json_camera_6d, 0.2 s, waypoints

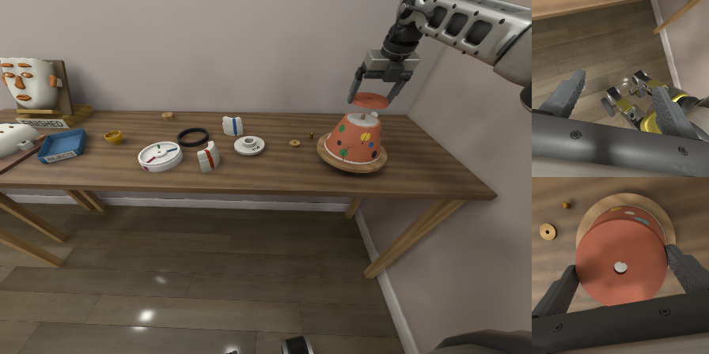R 306 -231 540, 1 51 86, 100 2 -2, 102. L -256 -43 85, 38 35 86, 84 26 -47, 80. Base. Head -10 44. Camera 428, 0 -72 -69
{"right": {"position": [0.306, -0.231, 0.540], "rotation": [0.031, -0.860, 0.509, 0.999, 0.021, -0.024], "gripper": 0.102}, "left": {"position": [-0.256, -0.043, 0.085], "rotation": [0.389, -0.900, 0.195, 0.841, 0.261, -0.475], "gripper": 0.080}, "base": [0.000, 0.000, 0.000], "head": [-0.175, 0.768]}

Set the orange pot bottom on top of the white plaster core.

{"right": {"position": [0.306, -0.230, 0.540], "rotation": [0.031, -0.860, 0.509, 0.999, 0.021, -0.024], "gripper": 0.099}, "left": {"position": [-0.256, -0.043, 0.085], "rotation": [0.389, -0.900, 0.195, 0.841, 0.261, -0.475], "gripper": 0.080}, "base": [0.000, 0.000, 0.000], "head": [-0.175, 0.767]}
